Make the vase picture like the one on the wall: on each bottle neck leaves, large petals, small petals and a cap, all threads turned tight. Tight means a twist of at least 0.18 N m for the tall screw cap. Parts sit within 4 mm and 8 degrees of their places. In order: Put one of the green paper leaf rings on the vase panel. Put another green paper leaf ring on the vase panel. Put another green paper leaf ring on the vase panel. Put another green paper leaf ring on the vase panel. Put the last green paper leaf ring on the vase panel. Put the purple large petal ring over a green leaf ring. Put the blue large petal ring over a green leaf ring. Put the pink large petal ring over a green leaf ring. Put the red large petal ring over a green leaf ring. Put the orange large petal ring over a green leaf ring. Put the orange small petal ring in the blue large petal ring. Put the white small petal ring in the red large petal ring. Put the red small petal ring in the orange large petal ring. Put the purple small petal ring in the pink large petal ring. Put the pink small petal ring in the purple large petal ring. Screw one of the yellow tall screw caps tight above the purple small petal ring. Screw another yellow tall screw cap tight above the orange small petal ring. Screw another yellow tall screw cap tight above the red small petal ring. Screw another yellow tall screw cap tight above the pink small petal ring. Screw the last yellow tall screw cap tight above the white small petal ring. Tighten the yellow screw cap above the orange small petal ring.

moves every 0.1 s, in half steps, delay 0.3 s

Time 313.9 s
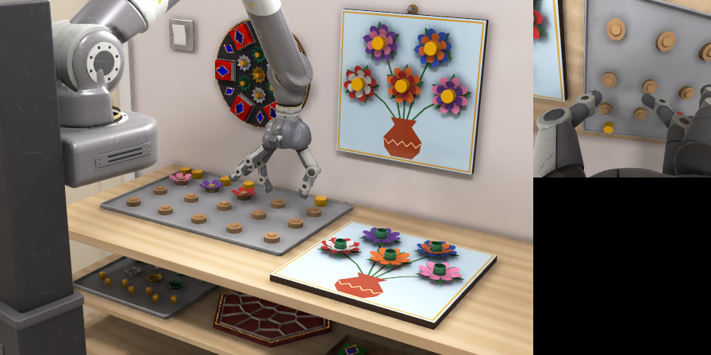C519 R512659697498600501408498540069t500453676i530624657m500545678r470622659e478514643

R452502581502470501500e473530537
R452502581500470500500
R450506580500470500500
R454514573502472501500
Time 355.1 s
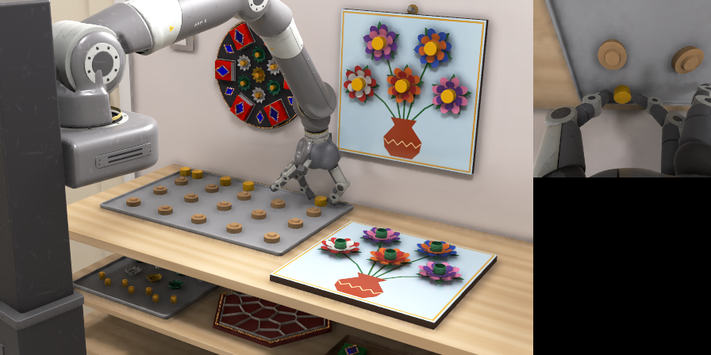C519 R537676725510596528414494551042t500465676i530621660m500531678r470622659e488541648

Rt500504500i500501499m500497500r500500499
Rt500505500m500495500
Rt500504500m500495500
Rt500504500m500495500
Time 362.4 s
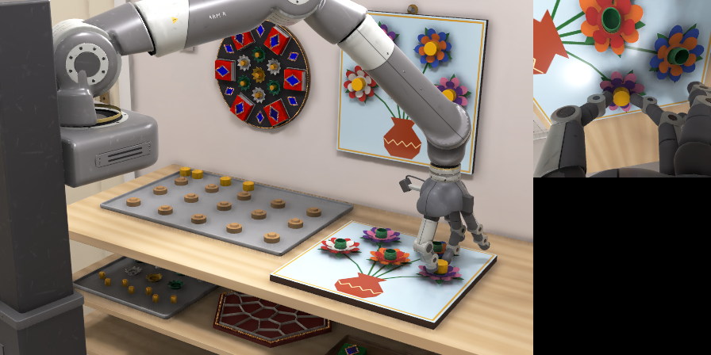C519 R590669615504600503580495560028t500473676i530611667m500523678r470612667e511538613

R498500499500602500500e488530542
R498502499500602500500m500497499r500504497
R499500502500602500500
R499500502500602500500
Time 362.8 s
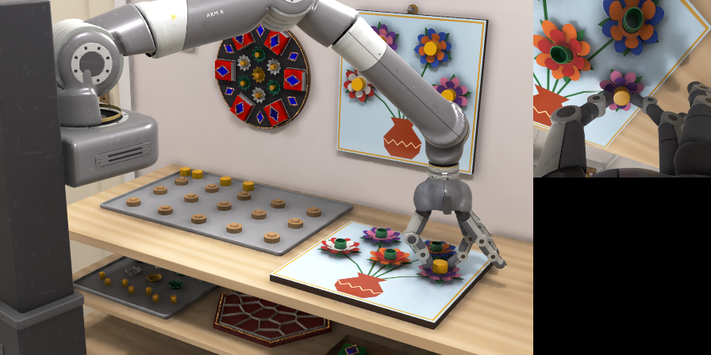C519 R591669615505600499599495484028t500473676i530611667m500524678r470612667e508541621

R500502500500600500500r500504497
R500500500500600500500
R500500500500602500500
R500502500500602500500e494532513
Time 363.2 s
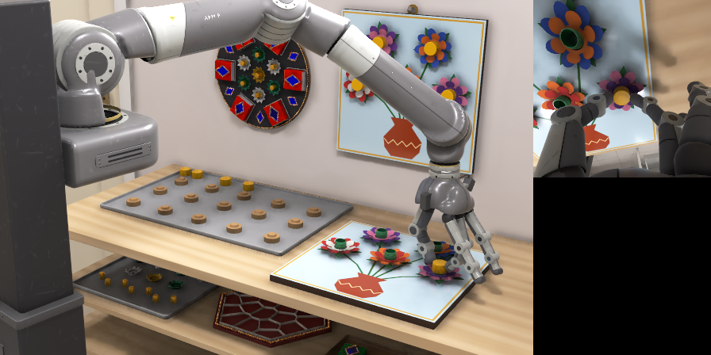C519 R590670614502600496557495418028t500473675i530611667m500524678r470613667e505548629

R500500500501602498500
R501502498501602498500
R501502498502602501500e496530505
R500500500502602501500
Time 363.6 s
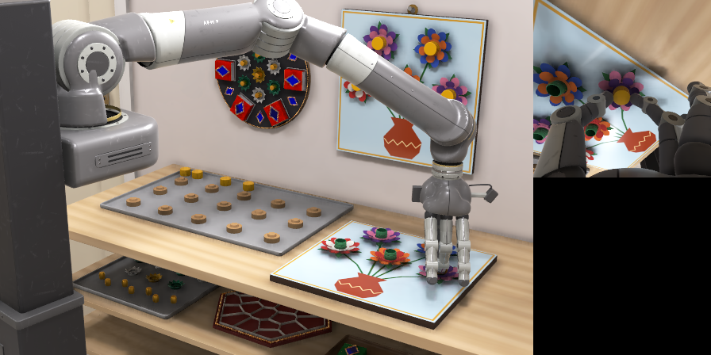C519 R590670615499600496482495402028t500473675i530611667m500524678r470616664e504556632

R498502499500602500500
R499502497500598500500
R501500498500580500500m500497500
R499500497500556500500
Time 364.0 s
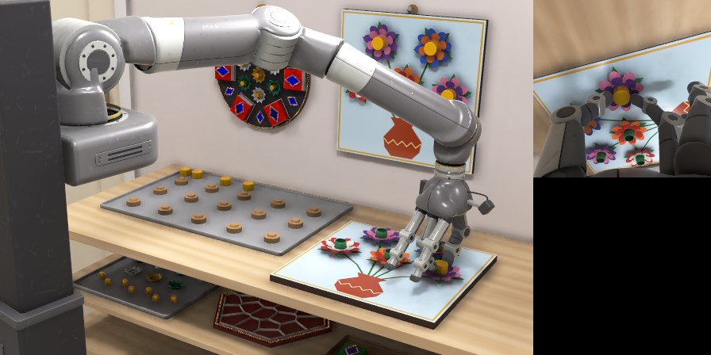C519 R590670615497600498417496445028t500473675i530611667m500524677r470616664e503562634

R499500497500530500500
hold
hold
R500498500m500498499
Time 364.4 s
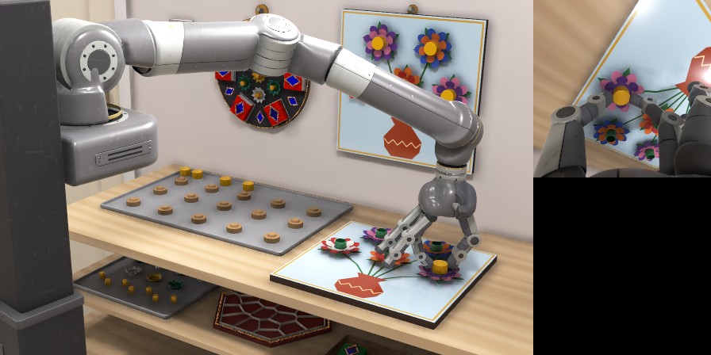C519 R590670615496600500400496503027t500472676i530611667m500523678r470616664e503565635

R500494500500496500500t500501500m500499500
R498494499500482500500t500499500m500501500e499502504
R498496499500460500500t500498500m500502500
R500496500500432500500t500497500m500503500
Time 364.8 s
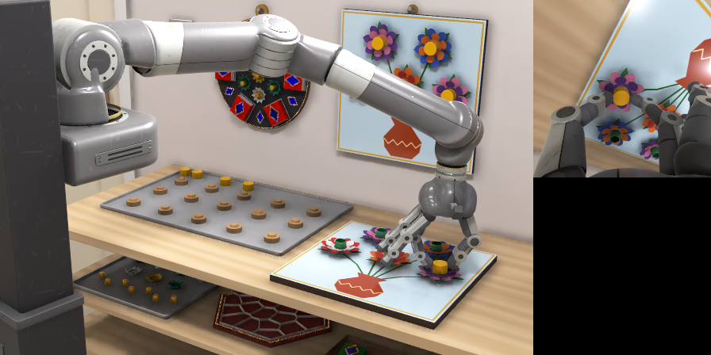C519 R590670615496600500400496507027t500472676i530611667m500523678r470616664e503565635

R499496502500410500500
R500498500500400500500i500502498m500504500r500501499
R500500500500398500500t500501500i500508494r500505496
R502500501501398498500t500501500i500510492r500506495
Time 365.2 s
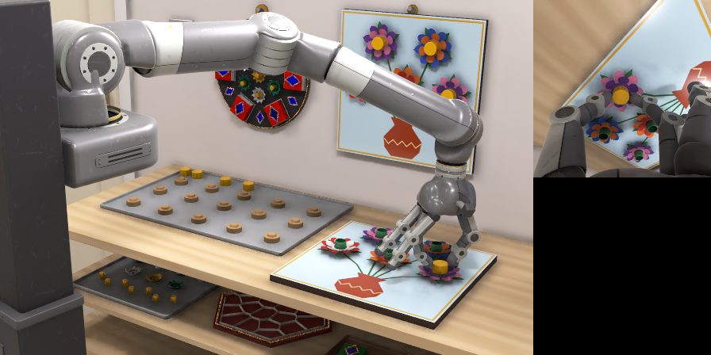C519 R590669614496600499403496476031t500470676i530611667m500525678r470616664e503563635

R500500500501398498500i500509493r500505496
R500498500500400500500t500499500i500506495r500505496e503476492
R500498500500400500500i500504497
R500500500500398500500r500503497
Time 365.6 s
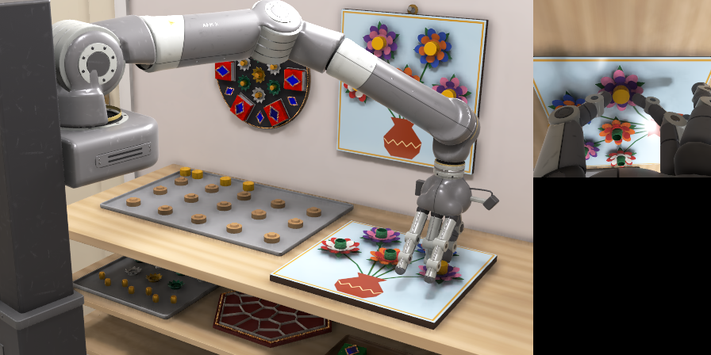C519 R590669614498600497449497414035t500470676i530617663m500528678r470619662e504557633

R500498500500398500500r500503497
R498500499500400500500i500501500
R500500500500400500500r500504496
R500498500500398500500e510476476
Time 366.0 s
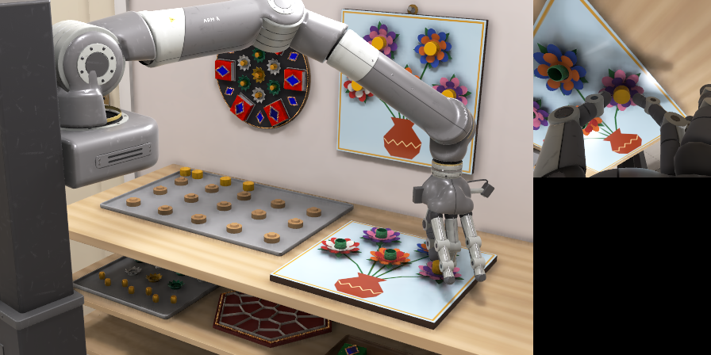C519 R591669615501600497526497403036t500469676i530624657m500529678r470622659e505551630

R500498500500398500500
R500500500500400500500r500503497
R500500500500400500500i500502498
R500498500500398500500
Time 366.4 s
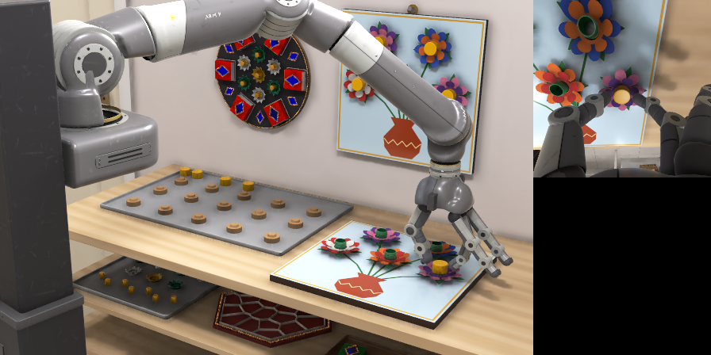C519 R591669615503600498587497451037t500469676i530624658m500529678r470622660e507544625

R500500500500398500500
R500500500500400500500r500503497
R500500500500400500500
R500500500500400500500e510498470
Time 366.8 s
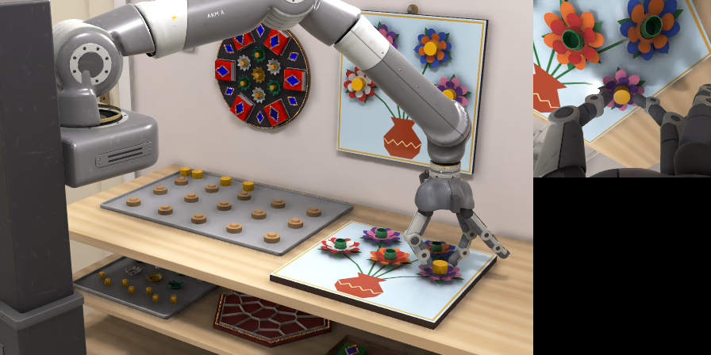C519 R590669615503600501596497528037t500469676i530623659m500529678r470621660e510539617

R498502499500400500500r500503497
R498504499500398500500
R501504498500402500500r500503497
R501504498500422500500r500503497
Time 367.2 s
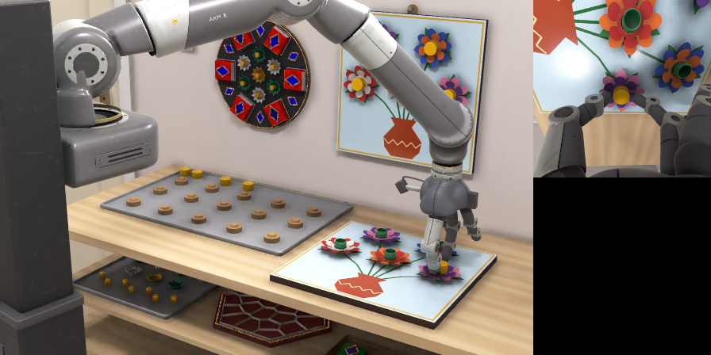C519 R591669615502600503548497588037t500469676i530623659m500529678r470620661e512538609

R500502500500444500500r500503497
R499502502500470500500r500503497
hold
R500500500
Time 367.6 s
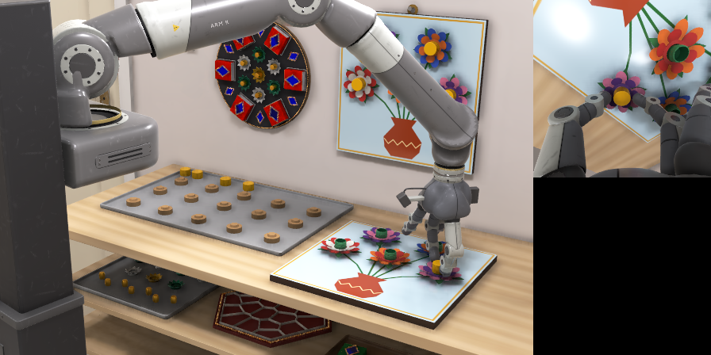C519 R590670615500600503478497597037t500469676i530623659m500529678r470618663e515538602

hold
Rt500504500i500502498m500496500r500509492
R500498500t500505500m500495500
Rt500505500m500495500
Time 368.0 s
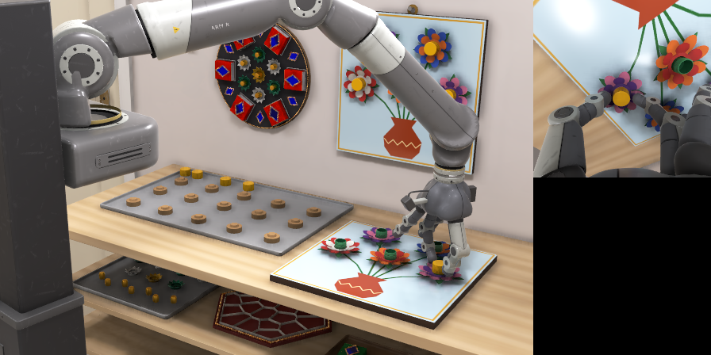C519 R590670615499600503465497594037t500469676i530623659m500529678r470616665e515539601

Rt500505500m500495500
Rt500499500m500495500
Rt500505498i500502498m500492497r500504497
Rt500515495i500499501m500478491r500501499
